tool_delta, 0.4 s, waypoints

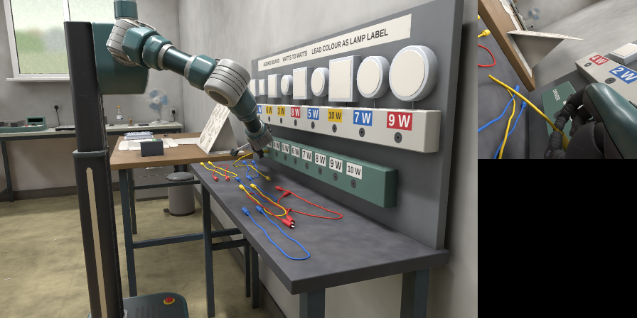R 78 227 1385, 30 71 64, -32 -55 77, 0, tips 20 37 105, 20 52 107, 7 43 64, -10 41 57, -21 41 52. Base. Camera 1085, 0 18 98, 100 3 0

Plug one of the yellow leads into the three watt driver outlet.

R488497504501500500501t500514493i502486491m500501498r500502499l500501499 B500500500
